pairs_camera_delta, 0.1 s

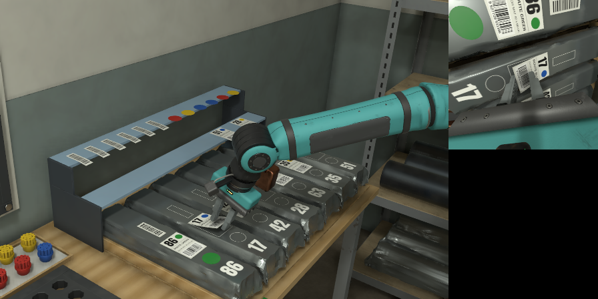R -8 165 1251, -32 75 58, -75 -57 33, 24. Camera 782, 5 -90 -43

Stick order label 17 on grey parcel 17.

position x=-2 y=+5 z=+3 rotation rx=-7.8 ry=+3.9 rz=-10.2 grip=+8
